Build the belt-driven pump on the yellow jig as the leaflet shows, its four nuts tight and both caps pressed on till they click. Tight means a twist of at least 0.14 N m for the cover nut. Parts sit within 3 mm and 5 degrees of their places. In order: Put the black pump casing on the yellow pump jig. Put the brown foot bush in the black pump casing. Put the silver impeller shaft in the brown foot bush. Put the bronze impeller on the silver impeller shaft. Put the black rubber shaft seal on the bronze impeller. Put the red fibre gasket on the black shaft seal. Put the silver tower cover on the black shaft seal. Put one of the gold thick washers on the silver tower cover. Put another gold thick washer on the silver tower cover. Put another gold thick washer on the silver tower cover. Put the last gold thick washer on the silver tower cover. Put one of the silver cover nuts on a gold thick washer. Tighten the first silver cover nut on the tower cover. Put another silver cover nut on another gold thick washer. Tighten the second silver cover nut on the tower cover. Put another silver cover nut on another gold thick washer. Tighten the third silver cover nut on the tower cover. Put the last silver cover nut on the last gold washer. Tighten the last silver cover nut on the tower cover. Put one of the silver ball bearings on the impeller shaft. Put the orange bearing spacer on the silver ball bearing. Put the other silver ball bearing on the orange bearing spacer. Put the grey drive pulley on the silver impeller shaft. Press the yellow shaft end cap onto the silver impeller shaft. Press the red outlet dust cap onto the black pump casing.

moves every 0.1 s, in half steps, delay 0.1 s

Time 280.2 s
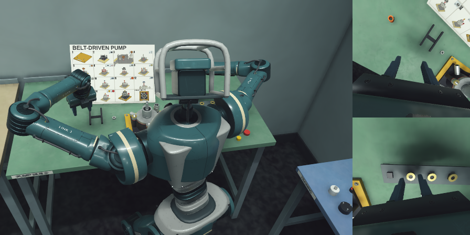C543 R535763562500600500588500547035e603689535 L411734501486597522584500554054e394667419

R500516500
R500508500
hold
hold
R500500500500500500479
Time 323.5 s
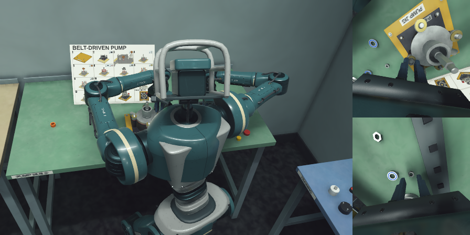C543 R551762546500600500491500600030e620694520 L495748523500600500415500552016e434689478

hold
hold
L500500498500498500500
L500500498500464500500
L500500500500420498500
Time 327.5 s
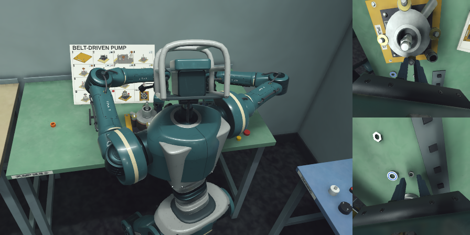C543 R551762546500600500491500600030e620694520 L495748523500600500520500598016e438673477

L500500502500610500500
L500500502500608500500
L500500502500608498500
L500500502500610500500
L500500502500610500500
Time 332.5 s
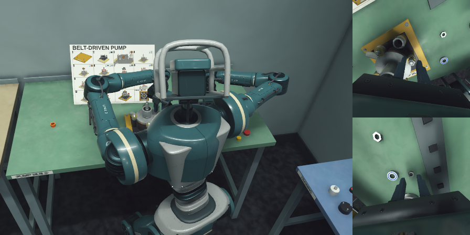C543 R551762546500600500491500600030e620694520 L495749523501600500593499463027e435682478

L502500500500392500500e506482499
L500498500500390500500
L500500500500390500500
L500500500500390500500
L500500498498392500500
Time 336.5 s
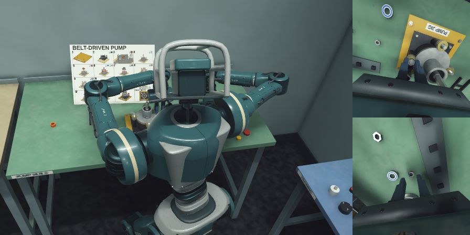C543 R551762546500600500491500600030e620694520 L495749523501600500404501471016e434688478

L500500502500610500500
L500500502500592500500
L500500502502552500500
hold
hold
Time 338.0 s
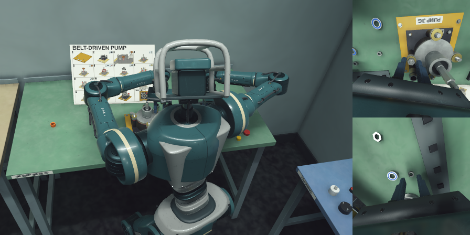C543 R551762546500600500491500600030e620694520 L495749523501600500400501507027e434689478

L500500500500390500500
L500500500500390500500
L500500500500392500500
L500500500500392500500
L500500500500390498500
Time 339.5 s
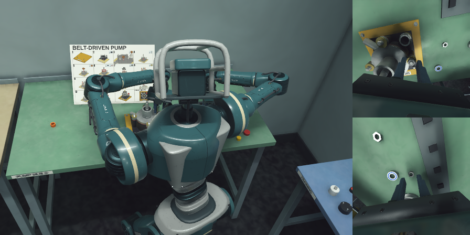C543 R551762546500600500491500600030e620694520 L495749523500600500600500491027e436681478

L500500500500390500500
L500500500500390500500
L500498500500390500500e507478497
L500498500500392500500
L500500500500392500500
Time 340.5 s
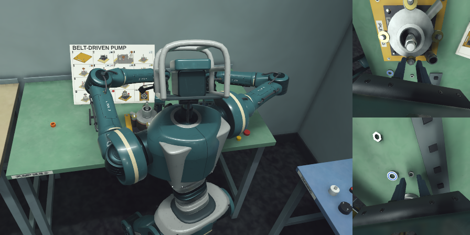C543 R551762546500600500491500600030e620694520 L495749523501600500502500600027e438674477

hold
hold
hold
L500500502500504500500
L500500502500536500500
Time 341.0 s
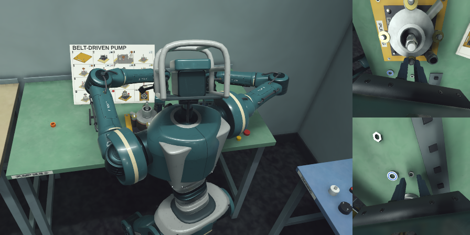C543 R551762546500600500491500600030e620694520 L495749523501600500502500600016e438674477

L500500502500576500500
L500500502500598500500
L500500502500606500500
L500500502500606500500
L500500502502606500500
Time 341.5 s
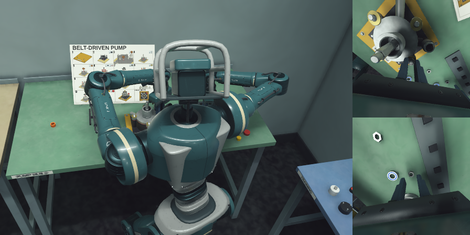C543 R551762546500600500491500600030e620694520 L495749523500600500570500572016e437677477

L500500502502606500500
L500500502500606500500
L500500502500606500500
L500500502500606500500
L500500502500606500500
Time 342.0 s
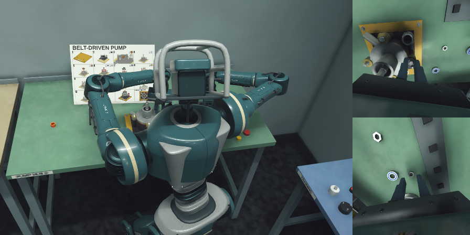C543 R551762546500600500491500600030e620694520 L495749523500600500598500483016e436681478

L500500502500606498500
L500500502500604498500
L500500502500604500500
L500500502500606500500
L500500502500606500500
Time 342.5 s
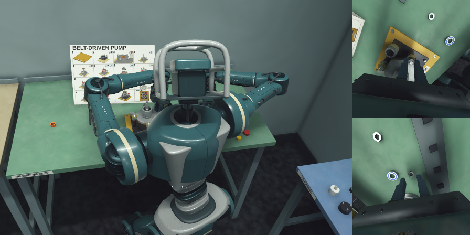C543 R551762546500600500491500600030e620694520 L495749523500600500541500409016e435684478

L500500502500606500500e500500500
L500500502500604500500
L500500502500606500500
L500500502500606500500
L500500500500606500500
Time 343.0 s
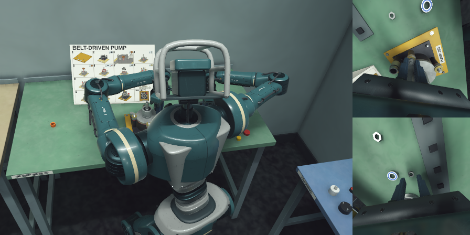C543 R551762546500600500491500600030e620694520 L495749523500600500448500415016e435686478

L500500500500606500500
L500500500500604500500
L500500500500604500500
L500500500500594500500
L500500500500580500500
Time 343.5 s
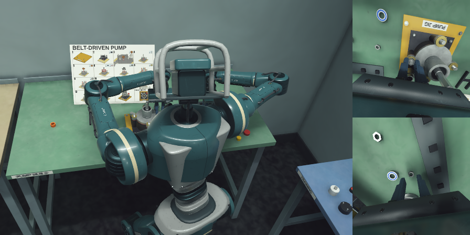C543 R551762546500600500491500600030e620694520 L495749523500600500401500485016e434688478

L500500500500560500500
L500500500500542500500
L500500500500524500500
hold
hold
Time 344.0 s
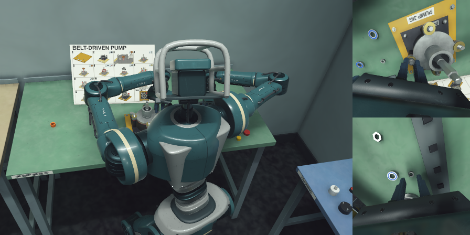C543 R551762546500600500491500600030e620694520 L495749523500600500405500532016e434689478

R500506500500498500500
R500514500500496500500
R498522500500496500500
R498526500500496500500
R500526500 L500500500500502500500
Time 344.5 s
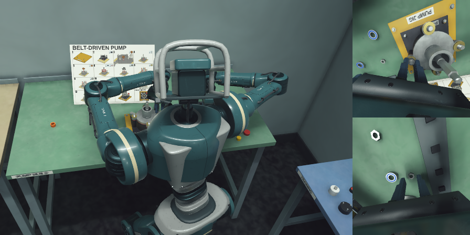C543 R550765546500600500489500599030e620694521 L495749523500600500406500533016e434689478

R500522500500498500500
R500514500
R500508500
hold
hold
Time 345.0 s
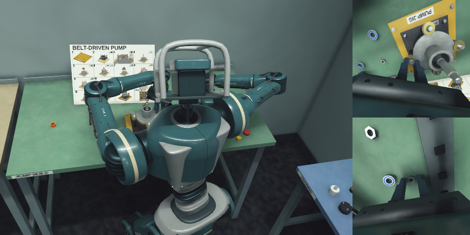C543 R550769546500600500487500599030e619695522 L495749523500600500406500533016e434689478

R500500500500500500479
hold
hold
hold
hold
hold
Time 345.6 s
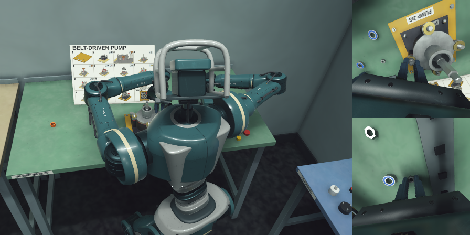C543 R550769546500600500487500599016e619695522 L495749523500600500406500534016e434689478

hold
hold
L500500500500502500511
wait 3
L500494500
L500484500
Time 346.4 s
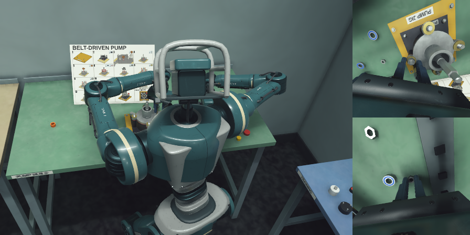C543 R550769546500600500487500599016e619695522 L495749523500600500406500534027e434689478

R500494500 L496464501502490500500
R500484500 L489442506504476499500
R496466499500494500500 L467432518505462497507
R490448501500484500500 L433434533507448495500
R467432501500468500500 L408454547509436493500
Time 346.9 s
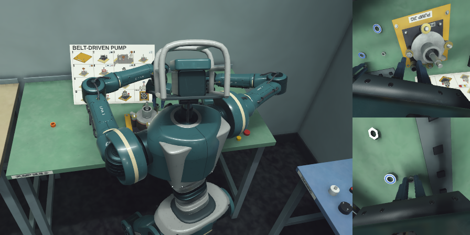C543 R550766546500600500486500599016e620694521 L492738525501600503402501519032e432683477

R435428503500452500500 L395480554509430491500
R408434505500440500500 L393502555510428489500
R394448507500432500500e409458568 L391516555510426489500
R388460504500428500500e402458563 L394524551508426487500
R389466500500428500500 L394528545508426485500
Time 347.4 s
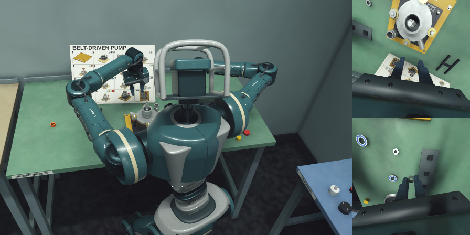C543 R532749547500600500443500582016e606688533 L465733539505599513410510456034e420683469

R390470492500428500500 L394528537508426483500
R393472487500428502500 L395528527508426483500
R396472477500426502500 L397528516507426481500
R400472467500426502500 L394530505507426479500
R401472456500426500500 L396528495505428477500e460518458
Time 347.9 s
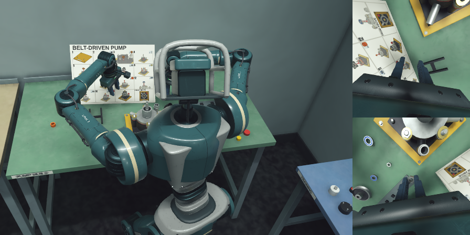C543 R503740544500600500404500528016e579681544 L436741548508597523462524411034e411689462

R403472446500426500500 L395528485506428475500
R406472438500428502500 L397528473506428475500
R409472432500430502500e403482488 L398530461504428472500
R409480428502434500500e400484482 L402528452504428470500
R408494426500438500500e396492475 L401528441503430468500
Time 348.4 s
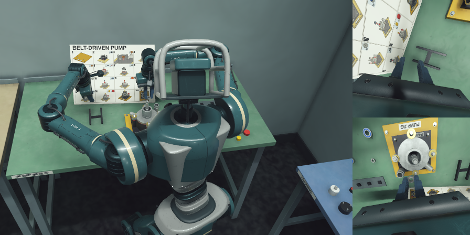C543 R478733529500600500407500462016e552677544 L408749542511593534531529410034e399695448

R428518441500454502500e420510480 L402528437503432468500
R462544468500474502500 L404528436503436468500
R489554492500490502500 L408524438502442470500
R500548500 L417524442500450472500
R500534500500500500500 L430520452501460478500
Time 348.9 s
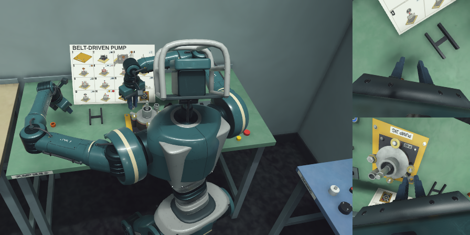C543 R463738517500600500426500433016e535680540 L385756527514589543581515443034e391701428

R500520500 L443516462500470484500
L461512474500482488500
R502502502 L478506485499490494500
L489504492500494498500
L494502497500498500500
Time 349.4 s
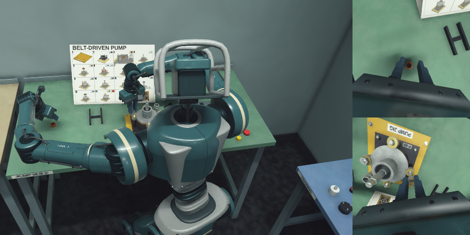C543 R463744517500600500426500432016e535683541 L369760517515587548595500470034e390704421

hold
hold
hold
hold
R503500496
R505502495
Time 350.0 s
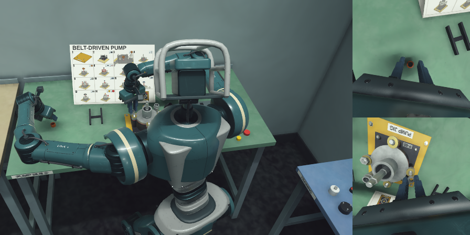C543 R463744517500600500426500432016e535683541 L368760516515587548596500470034e390704421

R507502493
R507502493
R505502495
R503502496
R503504496
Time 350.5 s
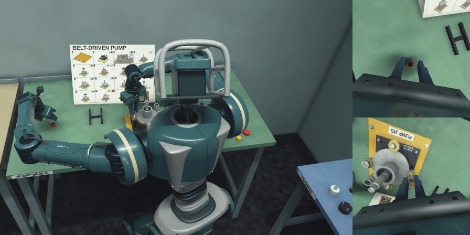C543 R465745516500600500426500432016e536683541 L368760516515587548596500470034e390704421

R500506498
R500508500
R500510500
R500508500
R500506500
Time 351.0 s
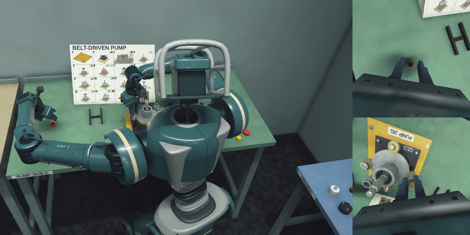C543 R465747515500600500426500432016e536684541 L368760516515587548596500470034e390704421

R500504500
hold
hold
R500504500500542500500
R500504500500586500500
R500504500500604500500e500488498
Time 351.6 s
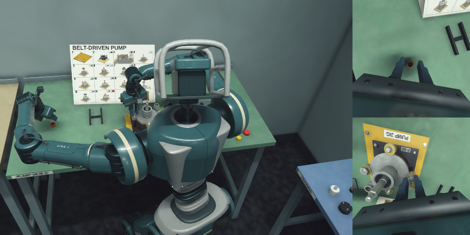C543 R465747515500600500414500448016e536684541 L369760516515587548596500470034e390704421

R500504500500606500500
R500504500500606500500
R500504500500608500500
R500504500500606500500 L500500500
R500504500500606500500e497484495
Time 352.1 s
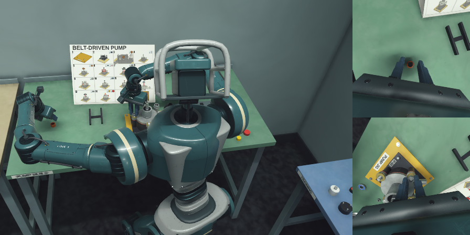C543 R465747515500600500409500541016e535681541 L369760516515587548596500470034e390704421

R500504500500608500500
R500504498500606500500
R500504498500606500500
R500504498500606500500
R500504498500606500500
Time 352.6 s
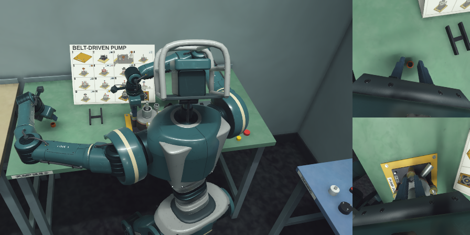C543 R465747515501600500483500599016e535678540 L369760516515587548596500470034e390704421

R500504498500606500500
R500504498500606500500e497480493
R500504498500606500500
R498504498500606500500
R498504498500606500500
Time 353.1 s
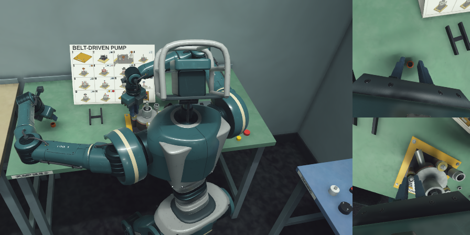C543 R465747515501600500571500570016e534674539 L369760516515587548596500470034e390704421

R498502498500604500500
R498502498500606500500
R498502498500606500500
R498502498500606502500
R498502498500606502500e495478489
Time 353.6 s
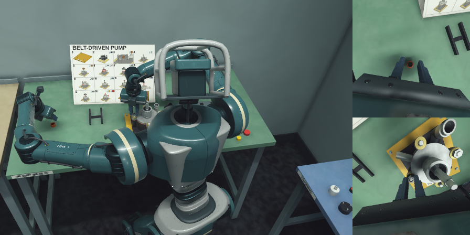C543 R465747516501600500598499481016e534670537 L369760516515587548596500470034e390704421

R498502498500600500500 L500500500
R498502498500562500500
R498502498500524502500
hold
hold
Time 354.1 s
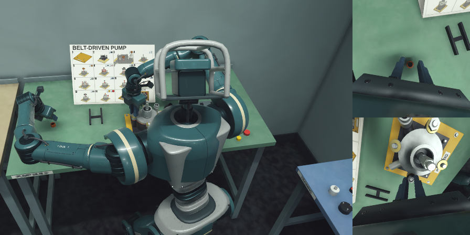C543 R465748516500600500572500431016e533666535 L369760516515587548596500470034e390704421

R500500500500500500500
hold
hold
hold
R500500500500500500511
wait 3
R500500500500496500500
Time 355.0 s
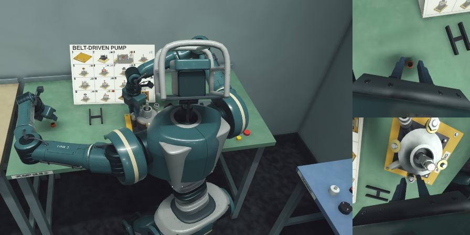C543 R465748516500600500572500431027e533666535 L369760516515587548596500470034e390704421

R498502500500464500500
R498502498500422500500
R498502498500396500500
R500500500500392500500
R500500500500392500500
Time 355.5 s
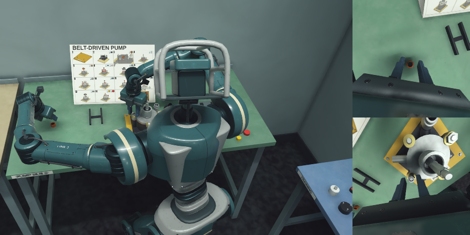C543 R465748515500600500593500462027e533669537 L369760516515587548596500470034e390704421

R500500500500390500500
R500500500500390500500
R500500500500390500500
R500500500502392500500
R500500500500392500500e500508502
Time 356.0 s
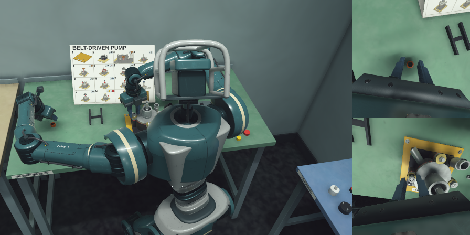C543 R465748515500600500575500567027e534675539 L369760516515587548596500470034e390704421

R500500500500392500500
R500500500500390500500
R500500500500390500500
R500500500500392500500
R500500502500392500500
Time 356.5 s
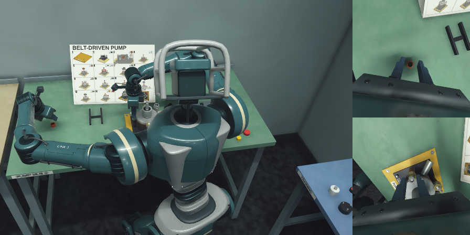C543 R465748515500600500484500599027e535678540 L369760516515587548596500470034e390704421

R502502500500390498500
R500500500500390500500
R500500500500390500500e504506503
R500500500500392500500
R500500500500392500500
